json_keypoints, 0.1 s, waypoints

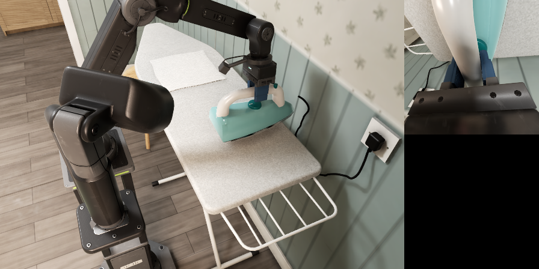R 486 -71 1031, -1 -17 -98, 5 98 -17, 29. Camera 37 -702 1599, 28 66 -70, 92 -39 0
{"arm": {"points": [487.7, -50.6, 1149.5, 484.9, -95.5, 1035.6, 487.5, -47.1, 1027.1]}}

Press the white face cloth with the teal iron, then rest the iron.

{"arm": {"points": [469.3, -173.4, 1153.4, 469.2, -204.0, 1036.9, 468.9, -184.3, 1033.5]}}
